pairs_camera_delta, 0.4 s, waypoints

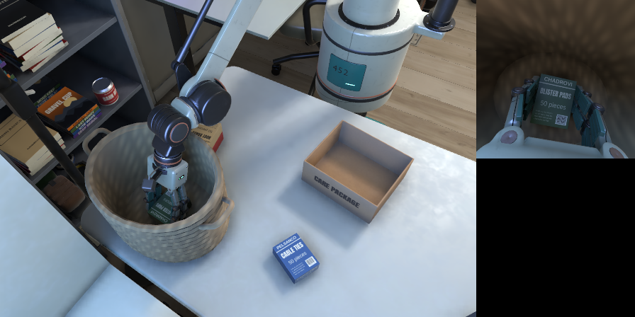R -185 128 946, -15 80 59, -82 -43 38, 69. Camera 1616, -7 -58 -81

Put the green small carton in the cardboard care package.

position x=-11 y=-92 z=-130 rotation rx=-0.1 ry=-0.5 rz=-0.2 grip=-2
